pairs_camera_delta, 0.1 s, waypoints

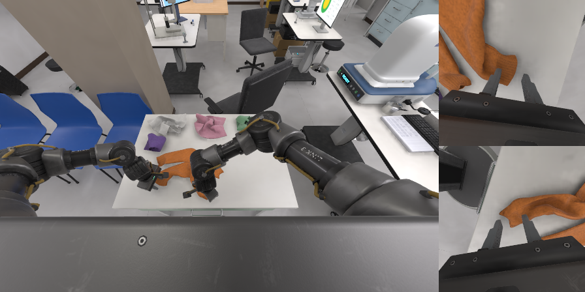R -59 230 716, -3 50 87, -64 -68 37, 41. L -312 188 743, 2 49 87, -27 84 -47, 43. Base. Camera 1553, 0 -53 -85

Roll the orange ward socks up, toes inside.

R: position x=-2 y=+2 z=+3 | L: position x=+0 y=+2 z=+3 rotation rx=+0.1 ry=-0.3 rz=+0.4 | base forward=+1 left=+0 turn_left=-0.1
